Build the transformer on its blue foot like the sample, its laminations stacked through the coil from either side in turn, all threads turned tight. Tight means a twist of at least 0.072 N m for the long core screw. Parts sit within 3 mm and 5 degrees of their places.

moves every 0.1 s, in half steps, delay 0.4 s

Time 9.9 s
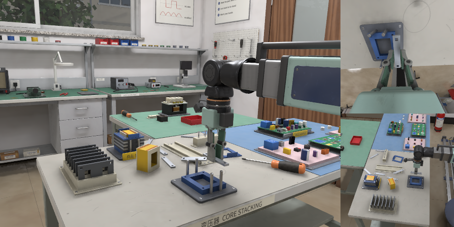C511 R531563438499600500586501551014e544505417

hold
hold
hold
hold
hold
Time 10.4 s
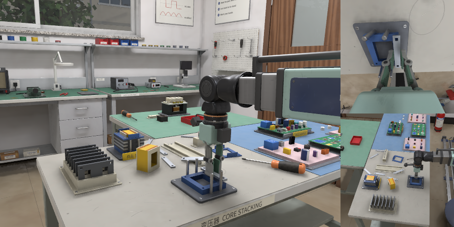C511 R529572436501600500585499553014e543513415

R500504500
R500510500
R500510500
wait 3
R500500500500500500510
R500500500500500500507
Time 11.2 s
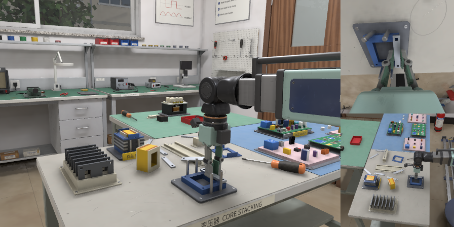C511 R529573436500600500585500552014e543514415

hold
hold
hold
hold
R499486499
R497472500
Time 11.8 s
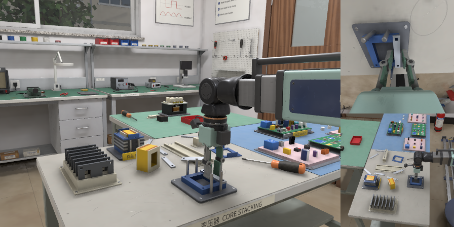C511 R529573436500600500585500552021e543515415

R493460504500498500500
R484458510500496500540
R467460521500490500540
R449464530500484500540
R424466543500476500540
R403468555500472500522
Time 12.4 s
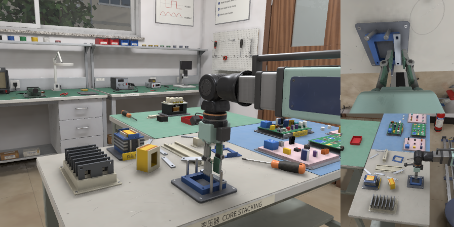C511 R529570436500600500585500553022e542512415

R383470566500468500500
R370470576499466501500
R367474576499464501500
R371476574499466501500
R387482565501470501500
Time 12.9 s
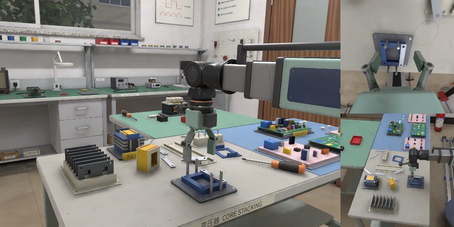C511 R518562443500600500578500562084e532506422

R404484554501474501500
R427488543501480501500
R446490530500486500500
R467494518500492500500
hold
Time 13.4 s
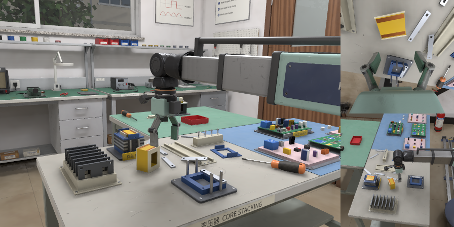C511 R493557458500600500562500579083e508501439

hold
hold
hold
hold
hold
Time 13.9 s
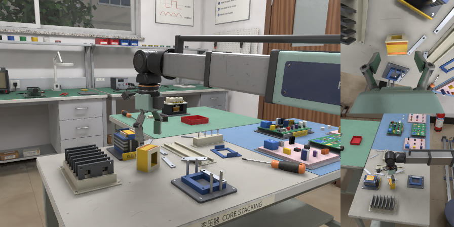C511 R482555464500600500553500585083e498500445

R500516500
R500534500
R500550500
R499556501
R500554500
R500546500
R500530500
R500516500
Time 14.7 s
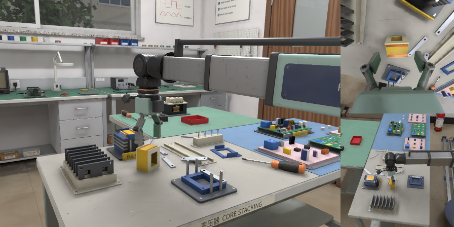C511 R482559464500600500553500585083e498503445

hold
R500502500500500500461
hold
hold
hold
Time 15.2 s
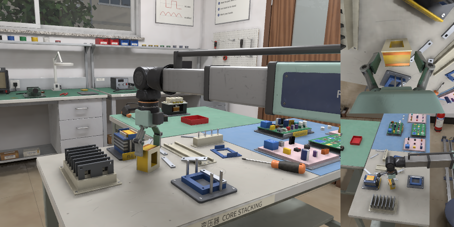C511 R482567464500600500553500585083e498510445

hold
hold
hold
hold
R501480499500498500500
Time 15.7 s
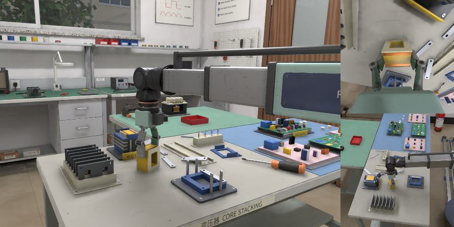C511 R482568464500600500553500585059e498510445

R504458496500496500500
R517434486500484500500
R534422472500468500500
R560414453500448500500
R583412434500434500500
R605418418500422500500
R616432407500418500500
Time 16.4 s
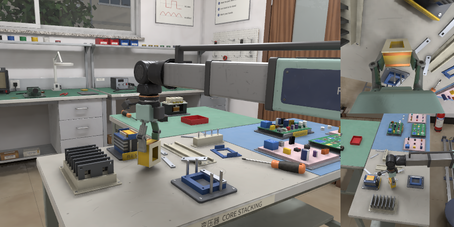C511 R483561463500600500550500587059e499506444

R623452403500416500500
R622474404500418500500
R608502416500424500500
R587526432500432500500
R562554452500444500500
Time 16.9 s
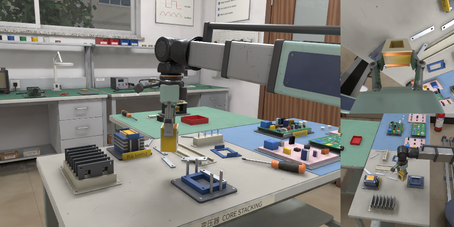C511 R501546448500600500504500600059e515493431

R543572467499456499500
R523576481499470499500
R511564492
R504540496
R501520499
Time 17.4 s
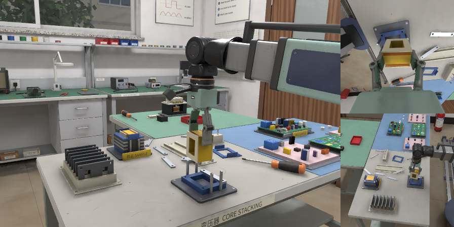C511 R520549433499600500457500590059e534494414

hold
hold
hold
hold
hold
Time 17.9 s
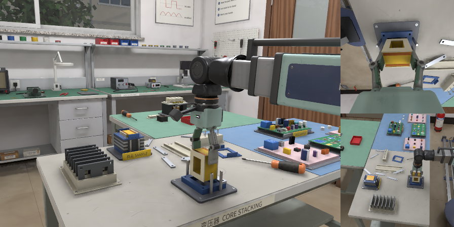C511 R522560432500600500448500585059e537504412

R501498499
R501502499
R501506499
R500510500
R500510500
R500512500
R500512500
R500512500
R500512500
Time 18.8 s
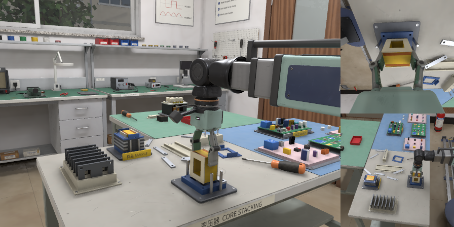C511 R522561431500600500448500585059e537505412

R500512500
R500512500
R500508500
hold
hold
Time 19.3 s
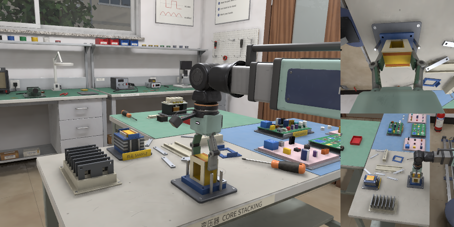C511 R522564432500600500448500585059e537507412

R500502500500500500510
hold
hold
hold
hold
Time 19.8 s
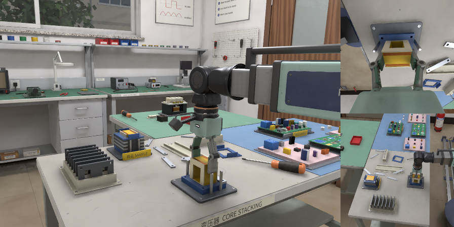C511 R522566432500600500448500585059e537509412

hold
R500482500
R500464500
R499448499
R493446498
R473452498499500501500
R449462499497500506460
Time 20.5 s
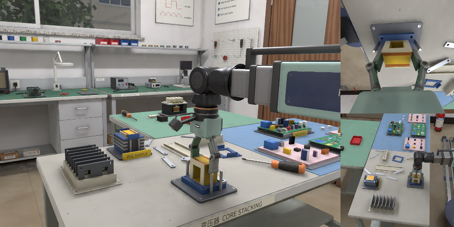C511 R522566432500600500448500585069e537509412

R412472498494500508460
R384484498493500513460
R359494498491500514464
R346502499491500514500
R339506497491500514500
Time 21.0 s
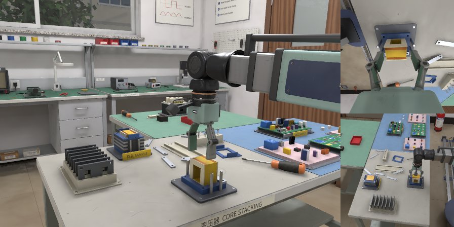C511 R519556431499600499448500585067e534501412

R337510496491500514500
R337512496491500514500
R340512496491500514500
R350512497491500514500
R364510498491500514500
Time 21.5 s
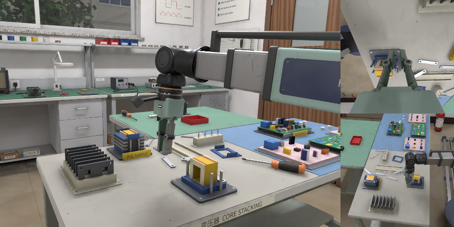C511 R492554431491599494448500585013e514499417

R393508498493500513500
R419506497
R453504498
R477502500
hold
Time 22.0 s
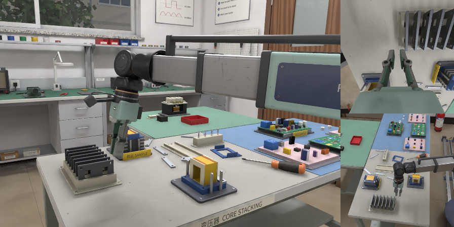C511 R461556431482598488448500585013e490502422

hold
hold
hold
hold
hold
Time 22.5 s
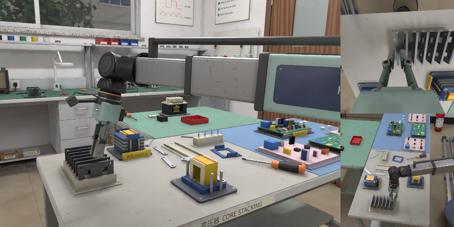C511 R450557431478597487448500585013e482503423

R500514500
R499528499501500501500
R499540499
R499540499
R500528500
R500516500
R500506500
R500502500500500500486
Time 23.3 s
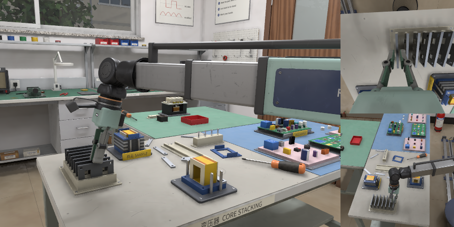C511 R450562431478597487448499585013e482506423

hold
hold
hold
hold
hold
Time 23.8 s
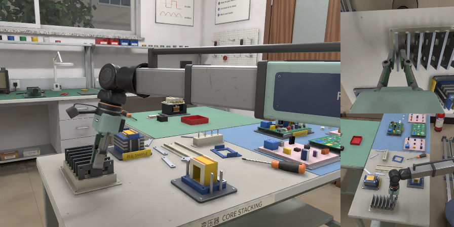C511 R450564431477597487448499585010e482509423

R500482500
R500464500
R500450500
R503448497503502500500
R510456496503504497500
R519466490507510493500
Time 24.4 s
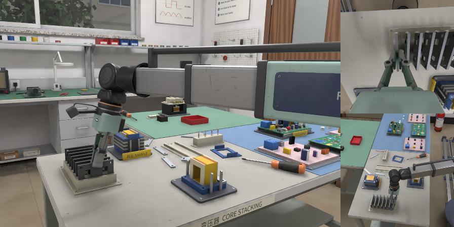C511 R450564431477597487448499585005e482509423

R533478485512518483500
R541488479517526475500
R554494475526538466500
R563502473532546461500
R571508470539552460500
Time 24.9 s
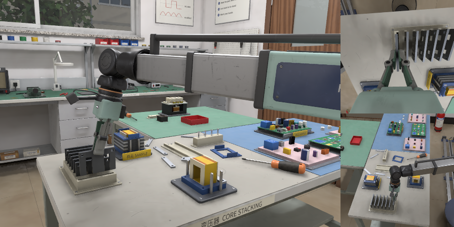C511 R452555430479597490450498587005e483501421

R577512470543556458500
R578514469549556461500
R578516469554554464500
R577518470560552467500
R577522473563550470500
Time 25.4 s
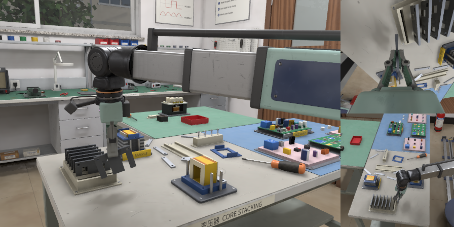C511 R463555425504599512475489596005e482499406

R574522476567548474500
R571524479570544477500
R565526481574538479500
R563526484577534482500
R557528490579528484500
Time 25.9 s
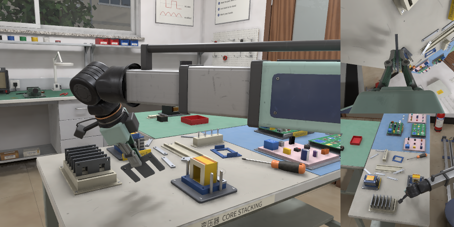C511 R479559419537584540504455589005e480509387

R552526494579524487500
R545528498577518490500
R538526502571514493500
R532528508559510495500
R528528512545506495500
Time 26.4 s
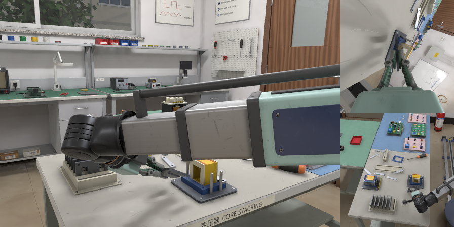C511 R492564416560549563514416552005e481529372

R528530515528504495500
R525528515
R520520512506502497500
hold
hold
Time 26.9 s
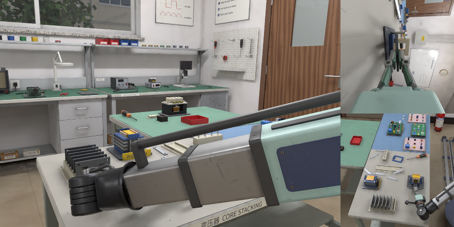C511 R499570417567516572512401511005e483551367

hold
hold
hold
hold
R500500500
R499502501501500499500
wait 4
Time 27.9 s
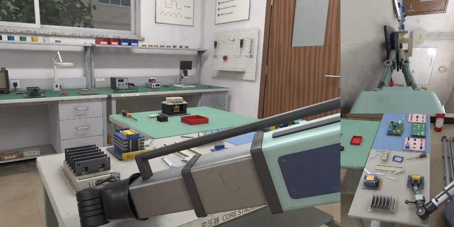C511 R502573418568512572510401506005e485558369

hold
R501500501
R504500501
R507500504
R511498506
R513498507
R514498509
R514500509
